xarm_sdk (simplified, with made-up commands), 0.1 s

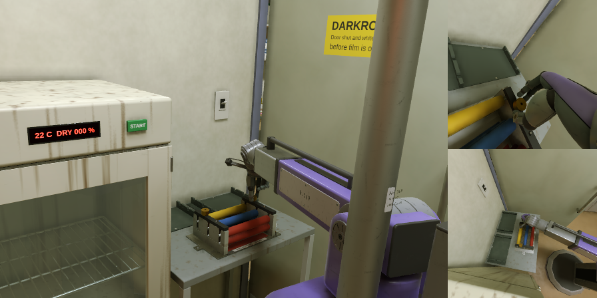R 748 -185 111, 0 0 -100, 68 -74 0, 29, tips 15 26 122, 24 70 123, 6 69 123, -8 31 78, -18 32 70. Base. Camera -357 568 652, 84 -47 -26, -48 -88 5
arm.set_servo_cartesian([747.6, -184.9, 111.1, -179.8, -0.1, 42.6])
arm.set_gripper_position(261)
arm.move_thumb(14.7, 26.2, 122.1)
arm.move_index(23.9, 70.1, 122.6)
arm.move_middle(5.8, 69.3, 122.7)
arm.move_ring(-8.3, 31.2, 78.1)
arm.move_little(-18.1, 32.1, 69.9)
base.move(0.0, 0.0, 0.0)

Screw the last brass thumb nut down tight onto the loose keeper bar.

arm.set_gripper_position(180)
arm.move_thumb(14.7, 30.1, 121.7)
arm.move_index(23.9, 66.8, 122.6)
arm.move_middle(5.8, 63.9, 122.7)
arm.move_ring(-8.4, 31.1, 77.4)
arm.move_little(-17.9, 32.3, 70.3)
base.move(-0.2, 0.1, 0.0)
